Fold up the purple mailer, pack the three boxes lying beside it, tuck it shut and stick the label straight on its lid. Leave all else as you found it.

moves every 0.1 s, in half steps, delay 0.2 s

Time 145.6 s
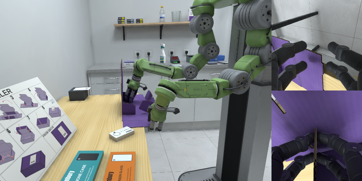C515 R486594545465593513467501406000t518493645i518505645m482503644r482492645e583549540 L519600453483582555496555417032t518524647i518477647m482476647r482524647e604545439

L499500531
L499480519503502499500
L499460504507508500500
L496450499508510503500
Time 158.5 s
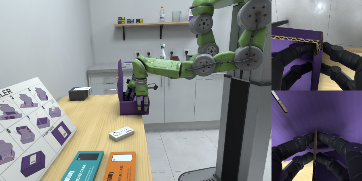C515 R487594545467594513467501406001t518489645i518507645m482505645r482487646e583548540 L507592491500600507507507400008t518513644i518489643m482486644r482510641e579528460

R517412475499500490500t500495501m500509502r500495500 L503502499t500500499m500499500r500488494
R524418456499498494500t500499501i500503501m500504501r500498500 L503504499i500509495
R519446450489492495500i500499501 L504504498r500490495
R504472455477486492500r500502500 Lt500500501i500508496r500491496
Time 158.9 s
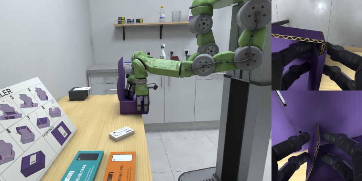C515 R489581542474596512467503406021t518482646i518519646m482516646r482479647e580542539 L506592492500600507506507400009t519515644i518489643m482483645r482509641e579528460

R497488457472482488500r500504500 Lm500502500r500494497
R494488455469480489500 Li500507497r500495498
R497488450468480491500 Lt500498499
R499488444468482493500 Li500506498
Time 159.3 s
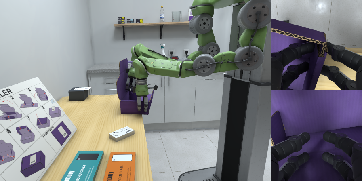C515 R490575532480598494478490403018t518483646i518517647m482516646r482481646e575538539 L507592492500600507506507400010t518516645i518490642m482481645r482507640e579528460

R498490438468482493500
R497490436468482493500
R498490431470482494500 Li500506497
R498490427469484496500
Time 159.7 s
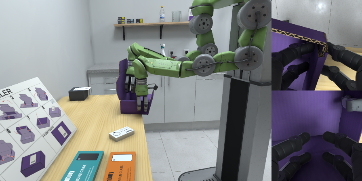C515 R489573519488594469490468406018t518483646i518517647m482516646r482483646e571535540 L507592492499600507506507400010t518516645i518490642m482481645r482507640e579528460

R500492421467484495500
R501490416467484495500
R501492412468484498500
R500492413469484499500
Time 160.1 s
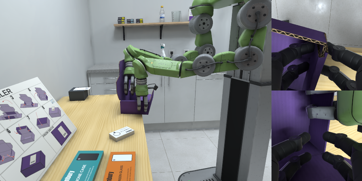C515 R489571502497585447499447415018t518483646i518517647m482516646r482483646e566534538 L507592492499600507506507400010t518516645i518490642m482481645r482507640e579528460

R501494445481490499500
hold
R504500498
hold
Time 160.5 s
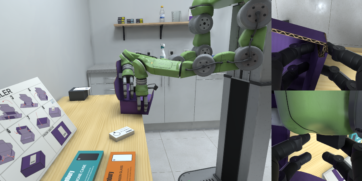C515 R489569487503575433506433426018t518483646i518517647m482516646r482483646e563534537 L506592492500600507506507400010t518516645i518490642m482481645r482507640e579528460

hold
hold
L503500499500486500500
L504500501500472500500
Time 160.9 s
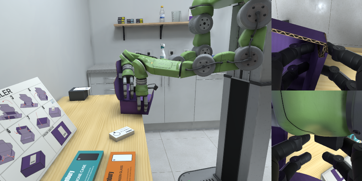C515 R489569487503575433506433426018t518483646i518517647m482516646r482483646e563534537 L506592492499600507506507400010t518516645i518490642m482481645r482507640e579528460

L504500501500468500500i500505498m500504499r500496498
L503500499500470500500
L503500499500480500500
hold
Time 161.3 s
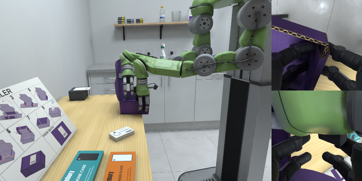C515 R489569487503575433506433426018t518483646i518517647m482516646r482483646e563534537 L507592492498600507527507404010t518517645i518491641m482480646r482506640e580528460

hold
R498516511500508500500
R496530521500514500500
R498532518
